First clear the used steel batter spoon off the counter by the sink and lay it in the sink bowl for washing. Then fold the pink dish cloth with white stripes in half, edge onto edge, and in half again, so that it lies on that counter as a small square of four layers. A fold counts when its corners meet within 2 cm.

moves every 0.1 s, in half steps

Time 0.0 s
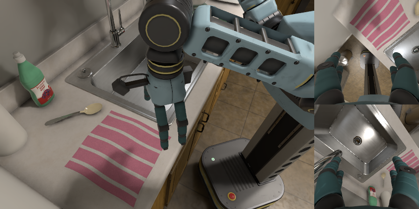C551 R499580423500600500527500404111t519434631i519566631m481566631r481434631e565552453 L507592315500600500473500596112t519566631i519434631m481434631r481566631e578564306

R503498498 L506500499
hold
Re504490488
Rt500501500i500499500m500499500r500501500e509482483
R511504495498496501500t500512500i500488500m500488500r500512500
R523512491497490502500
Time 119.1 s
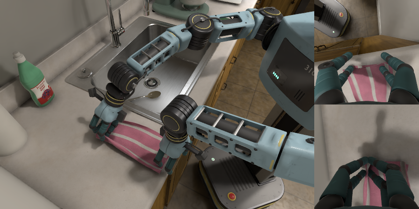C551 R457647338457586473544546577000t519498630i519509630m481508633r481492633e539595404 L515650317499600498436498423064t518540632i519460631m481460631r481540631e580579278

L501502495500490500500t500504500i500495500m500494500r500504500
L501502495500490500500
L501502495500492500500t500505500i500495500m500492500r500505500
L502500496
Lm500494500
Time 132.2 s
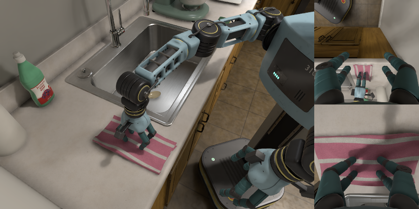C551 R486650334496600491412500548045t519470631i519531631m481530631r481470631e543596394 L550623291470594516451499413077t518546632i519454631m481453631r481546631e631583243

R504514502500500500500t500505500i500495500m500496500r500505500
R502510503
R502506503t500505500i500495500m500496501
Rt500505500i500495500m500496501r500504501
Rt500505500i500495500m500496501r500504501
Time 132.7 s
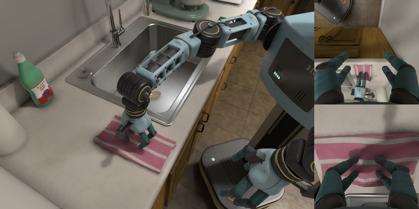C551 R487650334495600492412500548034t519476631i519526631m481529631r481473631e543596394 L550623291470594516451499413077t518546632i519454631m481453631r481546631e631583243

Rt500505500i500495500m500501500r500499500
R502504503t500505500i500495500m500501500
Rt500505500i500495500
Rt500505500i500495500
Rt500505500i500495500
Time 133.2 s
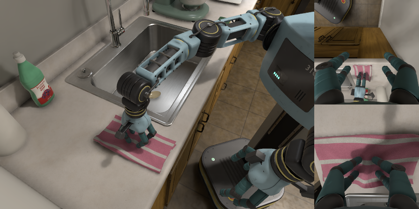C551 R487650334495600492412500548020t519483631i519519631m481529630r481473630e543596394 L550623290470594516451499413077t518546632i519454631m481453631r481546631e631583243

Rt500505500i500495500r500499501
Rt500505500i500495500
Rt500505500i500495500
Rt500505500i500495500
Rt500505500i500495500
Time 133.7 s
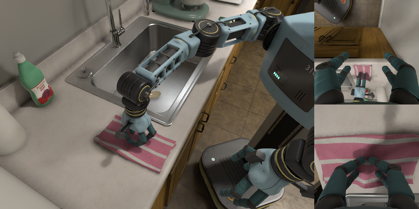C551 R487650334496600492412500548004t519491631i519511631m481529630r481473631e543596394 L550623290470594516451499413077t518546632i519454631m481453631r481546631e631583243

Rt500505500i500495500
Rt500505500i500495500
Rt500505500i500495500
Rt500505500i500494500
Ri500493499
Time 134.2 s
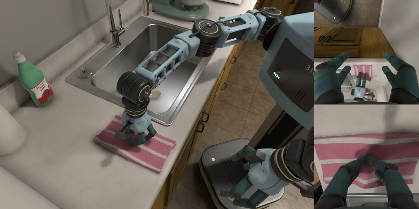C551 R487650334496600492412500548000t519496633i519508633m481529630r481473631e542596394 L550623290470594516451499413077t518546632i519454631m481453631r481546631e631583243

Rt500503498r500500501
Rt500514493i500480490m500484497r500517496
Rt500524485i500467477m500468488r500532487
Rt500530479i500459466m500459480r500540478
R501502502i500458465m500470483r500529482
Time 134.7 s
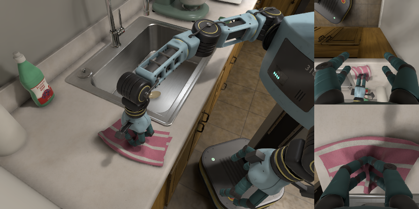C551 R487650334496600491412500548000t519497631i519507632m481509625r481493625e542596395 L550623291470594516451499413077t518546632i519454631m481453631r481546631e631583243

Ri500458466m500477487r500522487
hold
hold
Rr500522486
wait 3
R506500506
R508496509
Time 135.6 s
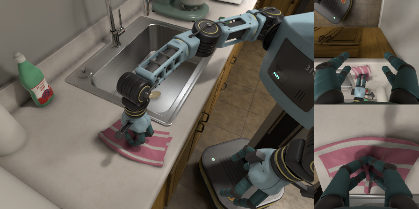C551 R487650334495600491412500548000t519498631i519506632m481509626r481493626e542596394 L550623290470594516451499413077t518546632i519454631m481453631r481546631e631583243

R512494512
R515492517
R520494518
R521498520
R518502517
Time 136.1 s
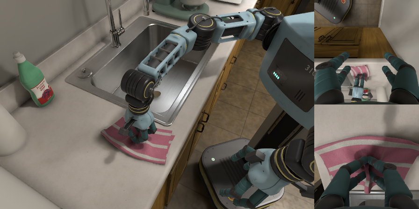C551 R489650337495600491412500548000t519498631i519507632m481509626r481493626e540594401 L550623291470594516451499413077t518546632i519454631m481453631r481546631e631583243

R513506513
R510504508
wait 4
R502502503
hold
Rt499524484i500462471m500481489r500519489
Rt499503495i500485489m500497499r500502499
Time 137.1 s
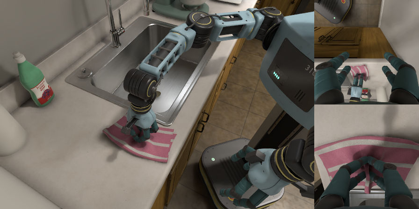C551 R490650338495600491412500548000t519497631i519507632m481509626r481493626e539594404 L550623290470594516451499413077t518546632i519454631m481453631r481546631e631583243

R502500503t500478500i500515499m500517505r500481505
Rt500473500i500527499m500524505r500474505
Ri500528500m500524504r500474504
Rt500485500i500519500m500522502r500480502
Ri500508500m500517501r500486501
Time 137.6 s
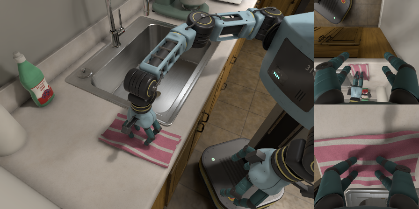C551 R491650338495600492412500548045t519470631i519531631m481529630r481469630e539594404 L550623290470594516451499413077t518546632i519454631m481453631r481546631e631583243

R501502502500500500500m500514501r500489501
Rt500499500m500513501
hold
Rr500490500
Rr500491500
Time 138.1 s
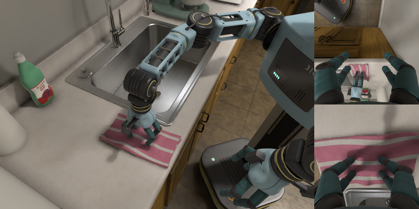C551 R491650338496600492412500548050t519467631i519533631m481538631r481466631e539594404 L550623290470594516451499413077t518546632i519454631m481453631r481546631e631583243

Rm500505500
R500502504t500501500i500498500r500497500
Rt500505499i500492499m500493500r500507500
Rt500509498i500486497m500486498r500514498
Rt500510498i500485497m500484498r500517498
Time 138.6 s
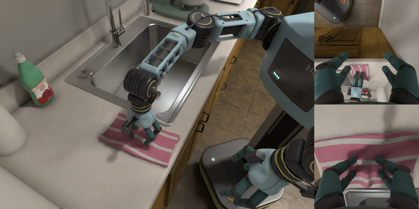C551 R490650338495600492412500548035t519473630i519525630m481532630r481469630e539594404 L550623290470594516451499413077t518546632i519454631m481453631r481546631e631583243

Rt500507499i500491498m500488498r500511498
Rt500492501i500511501m500504501r500494501
Rt500490502i500514502m500509502r500488502
Rm500511502r500487502
Ri500506501m500510502r500490501
